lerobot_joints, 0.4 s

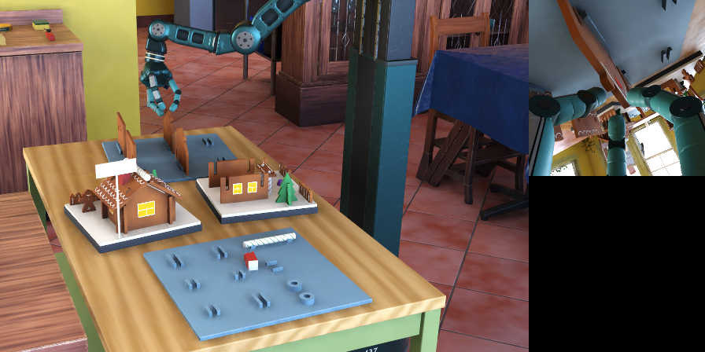R joints 28 38 62 15 -90 -138, 546 -117 124, -3 71 -71, -45 62 64, 26, tips 0 -21 152, 18 10 152, -19 11 152. Torso joints 716. Base. Camera 1156 2061 783, -37 -86 -36, -92 39 2
{"j1.pos": 28.3, "j2.pos": 37.7, "j3.pos": 62.2, "j4.pos": 14.6, "j5.pos": -90.0, "j6.pos": -138.0, "grip.pos": 18, "thumb_x.pos": 0.0, "thumb_y.pos": -21.4, "thumb_z.pos": 152.4, "index_x.pos": 18.0, "index_y.pos": 10.4, "index_z.pos": 152.4, "middle_x.pos": -18.6, "middle_y.pos": 10.8, "middle_z.pos": 152.3, "t1.pos": 716.1, "forward.pos": 0.0, "left.pos": 0.0, "turn_left.pos": 0.0}

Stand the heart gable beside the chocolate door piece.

{"j1.pos": 26.6, "j2.pos": 36.1, "j3.pos": 61.8, "j4.pos": 14.3, "j5.pos": -87.6, "j6.pos": -136.8, "grip.pos": 17, "thumb_x.pos": 0.0, "thumb_y.pos": -21.5, "thumb_z.pos": 152.3, "index_x.pos": 17.7, "index_y.pos": 10.1, "index_z.pos": 152.5, "middle_x.pos": -19.0, "middle_y.pos": 10.4, "middle_z.pos": 152.3, "t1.pos": 716.1, "forward.pos": 0.0, "left.pos": 0.0, "turn_left.pos": 0.0}
